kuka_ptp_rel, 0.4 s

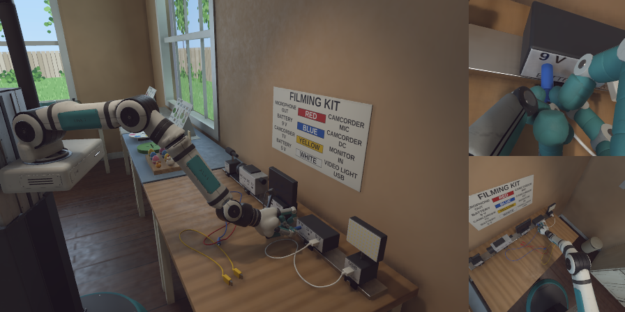R joints 15 75 69 -44 -34 148, 880 -117 58, 88 17 -44, -7 -88 -47, 22, tips 0 23 110, 26 -8 108, 5 9 141, 16 -18 81, -9 -2 141. Torso joints 738. Base. Camera 626 -966 649, 6 94 -34, 100 -7 -2

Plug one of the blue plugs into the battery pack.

PTP_REL {A1 0.04, A2 -0.20, A3 0.32, A4 0.10, A5 -0.16, A6 -0.14}
GRIP(30.0)
SET_middle({middle_x 17.2, middle_y 19.9, middle_z 9.1})
SET_little({little_x -24.7, little_y -9.8, little_z 9.9})
SET_base({forward 0.1, left 0.2, turn_left 0.05})
